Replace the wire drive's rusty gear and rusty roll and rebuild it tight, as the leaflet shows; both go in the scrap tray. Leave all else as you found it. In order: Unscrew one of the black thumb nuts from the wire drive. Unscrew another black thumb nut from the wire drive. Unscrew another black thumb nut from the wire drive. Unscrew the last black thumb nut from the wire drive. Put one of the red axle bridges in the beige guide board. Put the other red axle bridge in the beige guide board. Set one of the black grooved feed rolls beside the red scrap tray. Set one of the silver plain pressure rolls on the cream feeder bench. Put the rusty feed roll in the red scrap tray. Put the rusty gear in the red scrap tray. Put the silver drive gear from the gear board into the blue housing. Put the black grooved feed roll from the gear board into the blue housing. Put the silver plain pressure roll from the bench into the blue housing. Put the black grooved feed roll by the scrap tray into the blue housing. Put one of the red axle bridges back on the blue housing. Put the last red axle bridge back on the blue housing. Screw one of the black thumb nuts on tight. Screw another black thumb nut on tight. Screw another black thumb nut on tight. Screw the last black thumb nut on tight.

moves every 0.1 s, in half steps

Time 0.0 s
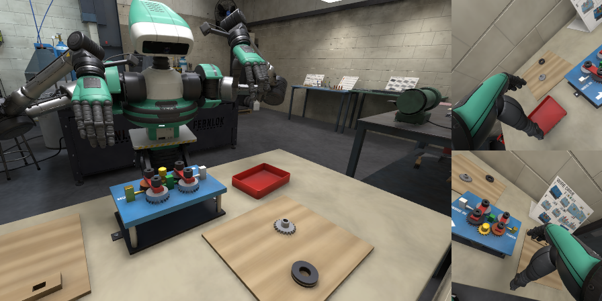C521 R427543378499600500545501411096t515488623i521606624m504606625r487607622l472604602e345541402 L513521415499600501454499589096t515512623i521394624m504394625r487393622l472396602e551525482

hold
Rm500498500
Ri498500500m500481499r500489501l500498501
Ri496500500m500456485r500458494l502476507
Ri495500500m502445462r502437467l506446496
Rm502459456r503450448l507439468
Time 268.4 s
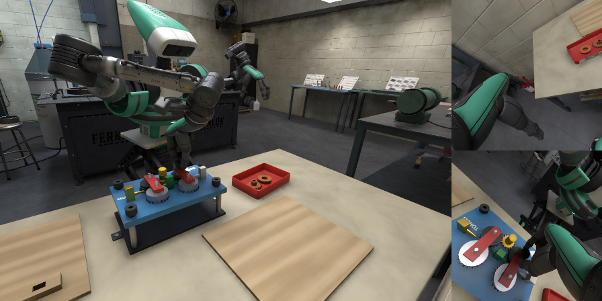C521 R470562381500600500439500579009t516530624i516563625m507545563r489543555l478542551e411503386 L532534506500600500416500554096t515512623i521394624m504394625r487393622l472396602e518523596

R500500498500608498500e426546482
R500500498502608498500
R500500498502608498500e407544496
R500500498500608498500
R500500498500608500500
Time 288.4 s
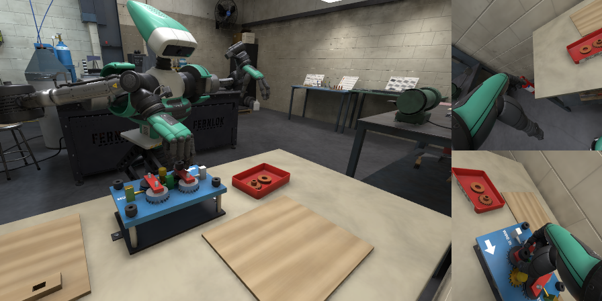C521 R470563381499600500593502462017t515524624i515569625m506543571r490541563l479539556e364529393 L532534506500600500416500554096t515512623i521394624m504394625r487393622l472396602e518523596

R500498500502394498500r500500502l500500502
R500498500502392500500m500501502l500500502
R502500500502392500500r500499501
R502500500504392500500r500499501e569448470 Le502500500
R502500500504394500500m500501501
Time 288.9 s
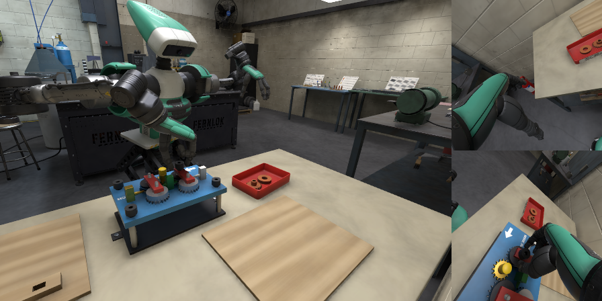C521 R470563380500600500577501564017t515524624i515569625m507543573r490540566l479539560e375521388 L532534506500600500416500554096t515512623i521394624m504394625r487393622l472396602e519523596

R502496500502394500500
R500500502502394502500e597460483
R500498502500394500500
R500498500500392500500
R500498502500392502500e591478500
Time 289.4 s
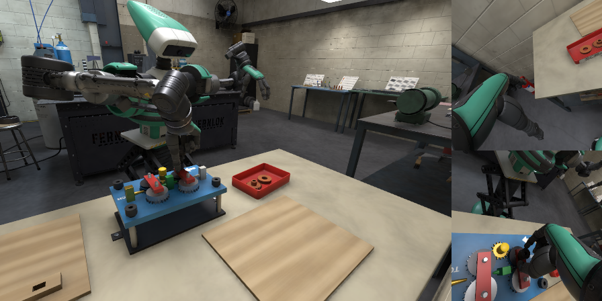C521 R470563380502600500490500599018t515524624i515569625m507544574r490540566l479539560e399512384 L533534506500600500416500554096t515512623i521394624m504394625r487393622l472396602e519524596

R500500502500394502500
R500500502498394502500e565480509
R500500502498392502500e554468514
R500498500498400502500e536456518
R500498500498438502500
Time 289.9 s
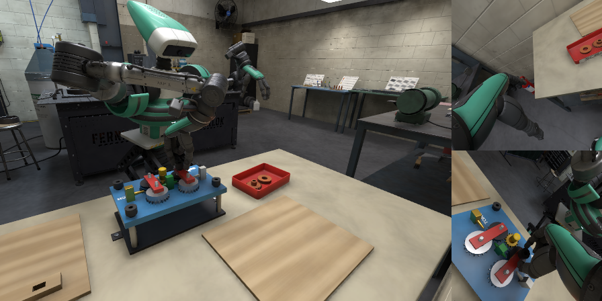C521 R470563381501600501412501548018t515524624i515569625m507544574r490540566l479539560e414504386 L533534506500600500416500554096t515512623i521394624m504394625r487393622l472396602e519524596

R498498500498476502500
hold
R500500500500500500500
hold
hold
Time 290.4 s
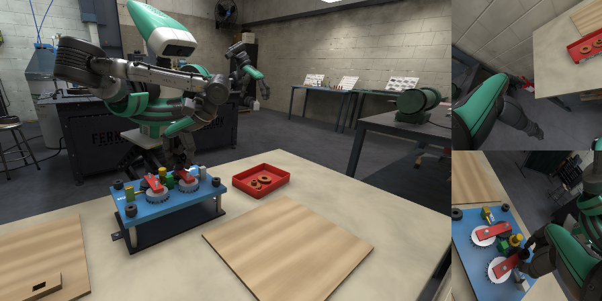C521 R470563381501600501408500539018t515524624i515569625m507544574r490540566l479539560e415503387 L532534506500600500416500554096t515512623i521394624m504394625r487393622l472396602e519524596

R500498500t500505500i500495500
hold
Rt500505500i500495500
Rt500504500i500495500
Rt500501500i500498500
Rt500508498i501492498m500500499r500500499l500500499
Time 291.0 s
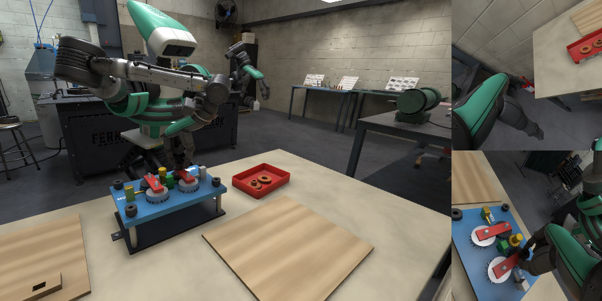C521 R470562381500600501408500539010t515529625i515564626m507544574r490540566l479539560e415503387 L532534506500600500416500554096t515512623i521394624m504394625r487393622l472396602e519524596

Rt501515495i502485494m500500497r500500497l501500497
Rt502519493i504481492
Ri503481493m500500497r500500497l501500497
Rt501519494i503481494m500500497r500500497l501500497
Rm500500497r500500497
Rt502519494m500500497r500500497l500500498
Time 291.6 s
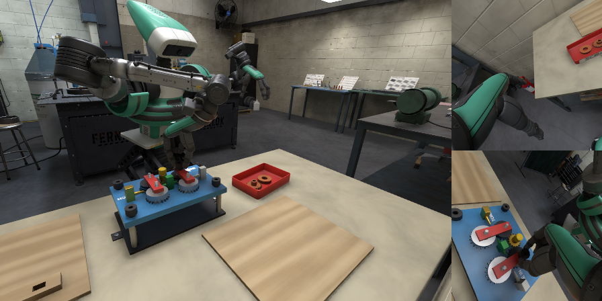C521 R470563381500600501408500539008t515530624i515563625m507544569r490540561l480539555e415503387 L532534506500600500416500554096t515512623i521394624m504394625r487393622l472396602e519524596

Rm500500497r500500497l500500498
R500500500500524500500e496498500
R500500500500566500500m500500497r500501498l500501498
R500500500500596498500e469512491
R500500500500606498500i503481493m500500497
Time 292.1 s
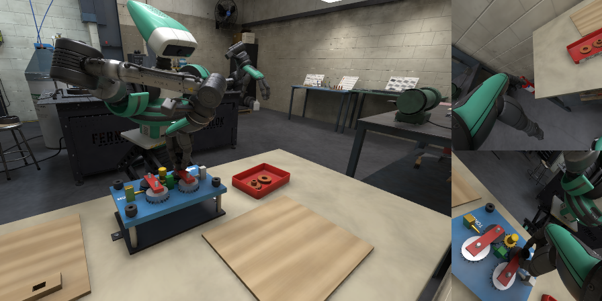C521 R470563381501600500431500572008t515530624i515563625m507544565r491540558l479540552e412504386 L533534506500600500416500554096t515512623i521394624m504394625r487393622l472396602e519524596

R500500500500608500500m500501498r499501499l500501499
R500500500502608500500e420538489
R500500500500608498500
R498500500500608498500r500502499l500501499
R498500500500608500500
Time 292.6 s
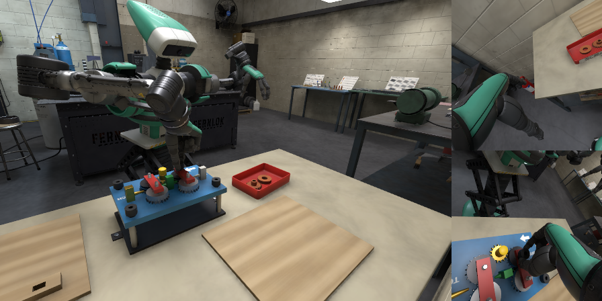C521 R470563381500600500523500597009t515530624i515563625m507545563r490542556l478541551e391513384 L532534506500600500416500554096t515512623i521394624m504394625r487393622l472396602e519524596

R500500500500608500500
R500500500500606498500
R498500500500606498500
R498500500500608500500
R500500500500608500500
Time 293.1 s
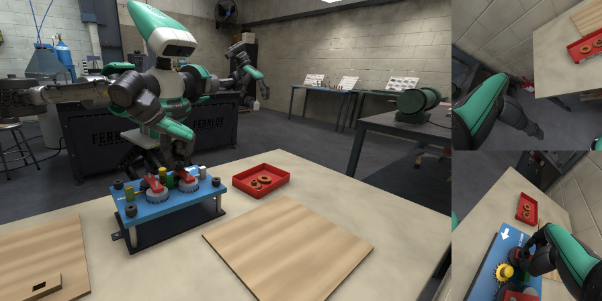C521 R470563380500600500590500543009t514530624i515563625m507545563r490543556l478542550e369525390 L532534506500600500416500554096t515512623i521394624m504394625r487393622l472396602e519524596

R500500500500608500500
R498500500500608500500
R498500500500608500500
R500500502498608500500
R500500502498610502500t504519494
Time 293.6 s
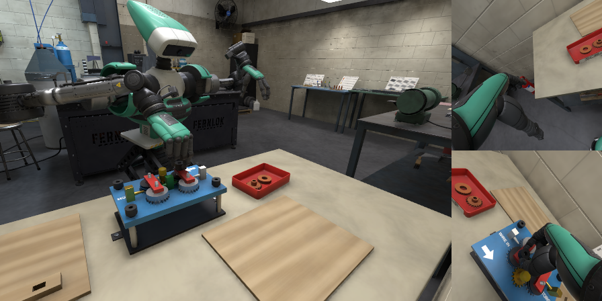C521 R470563380500600501580500440009t514530624i515563625m507545563r490543556l478542550e366527392 L532534506500600500416500554096t515512623i521394624m504394625r487393622l472396602e519524596

R500500500500610502500e573444466 Le502500500
R500500500500608502500
R498500500498608504500e604422474
R500500502498610504500 Le498496502
R500498500498610504500t506519494
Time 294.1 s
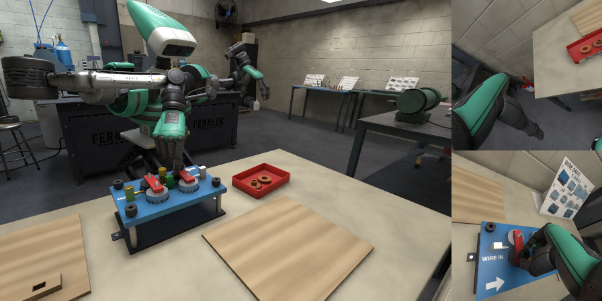C521 R470563381502600501493502400008t513531624i515563625m507545563r490543556l478542550e388511385 L532534506500600500416500554096t515512623i521394624m504394625r487393622l472396602e519524596

R498500500500610504500e602458499
R498500502500610504500
R498498502501586506500t510519494e567482505
R500498502500542504500
hold
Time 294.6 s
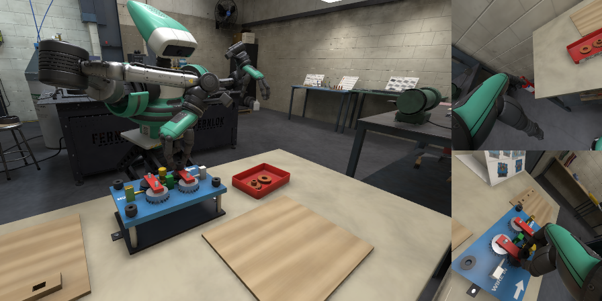C521 R470563381501600501425501434008t510531623i515562625m507545563r490543556l478542550e407505385 L532534506500600500416500554096t515512623i521394624m504394625r487393622l472396602e519523596

R502498500t512519494i503482494
hold
Rt506510498i501491498
Rt499500500i499500500
R502496498t500499500i500501500
R502496500t500498500
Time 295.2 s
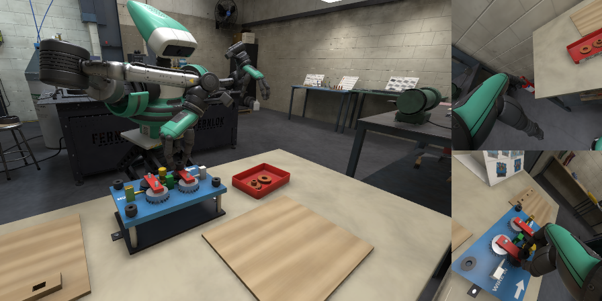C521 R470563381500600501425501434010t509530624i515565626m507545563r490543556l478542550e407505385 L532534506500600500416500554096t515512623i521394624m504394625r487393622l472396602e519523596

R502496500t501498500i500501500
R500496500t501497500i500502500
R498490500t501497500i500503499e500488504
R498484502e496484504
R504478500502476500500t502498500i500502500m500499505r500499502l500499501e488488503
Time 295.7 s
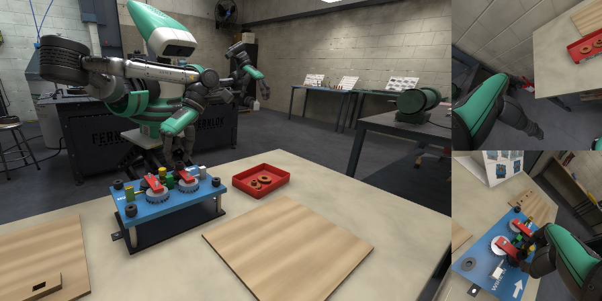C521 R470560381500600501426501433016t510526624i515568625m507545563r490543556l478542550e407503386 L533534506500600500416500554096t515512623i521394624m504394625r487393622l472396602e519523596

R512476497502438500500t504498500m500498507r500498506l501498505e470494501
R521478494500412500500t504498501m499498508r500499504l500498504e456498501
R529488491498404500500m499500506r500499503l501499506
R535496490500402500500r500498504
R539498490500402498500t501500500m500500502l501500504
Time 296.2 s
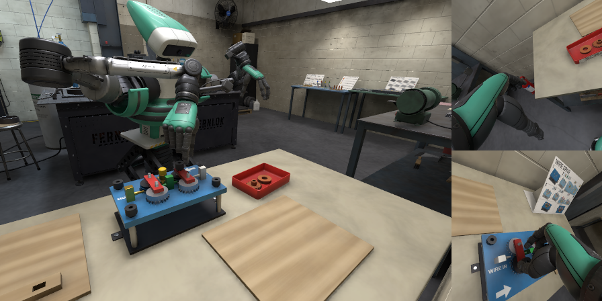C521 R477557379499600502498502400018t514524625i515569625m506543573r490540563l479539558e396504386 L532534506500600500416500554096t515512623i521394624m504394625r487393622l472396602e519523596

R537500490500402498500m500500502l500500502e444530500
R537500490500402498500r500500502
R537498490500402498500r500501501
R537500488500402498500r500501501
R537502488500402498500r500501501
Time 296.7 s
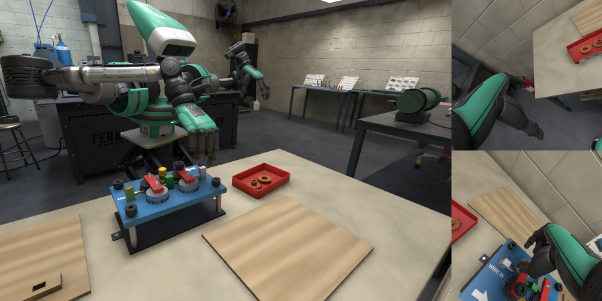C521 R487557376498600500577501437017t515524624i515569625m506543574r490540565l479539559e384512386 L532534506500600500416500554096t515512623i521394624m504394625r487393622l472396602e518523596

R537502488502402498500
R535508488502414496500e512496499
R531520490502436496500e520494496
R521528494502462498500
R510532497502484500500
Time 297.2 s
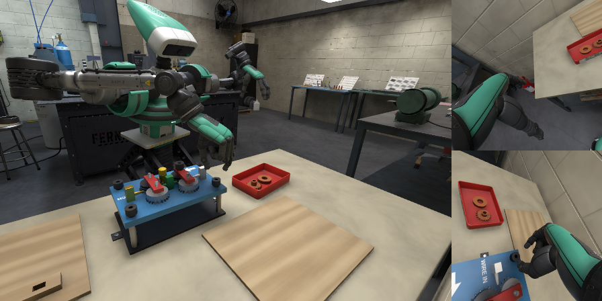C521 R495561373499600500600501491017t515524624i515569625m506543574r490540566l479539559e388513385 L533534506500600500416500554096t515512623i521394624m504394625r487393622l472396602e518523596

R502522500
R498510500500500498500
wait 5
R500500500
hold
hold
